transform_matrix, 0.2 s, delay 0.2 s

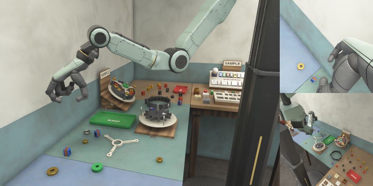R 632 458 253, -4 4 -100, 93 37 -2, 30, tips 21 22 131, 21 91 132, 8 53 89, -13 48 79. Base. Camera 204 1029 512, 26 -91 -32, -96 -27 0
matrix: -0.366 0.930 -0.042 0.632 0.929 0.368 0.039 0.458 0.052 -0.024 -0.998 0.253; gripper: 0.030; thumb: 0.021 0.022 0.131; index: 0.021 0.091 0.132; middle: 0.008 0.053 0.089; ring: -0.013 0.048 0.079
base: 0.000 0.000 0.000

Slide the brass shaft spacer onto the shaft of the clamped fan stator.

matrix: -0.552 0.833 -0.037 0.672 0.831 0.553 0.057 0.527 0.068 0.001 -0.998 0.267; gripper: 0.031
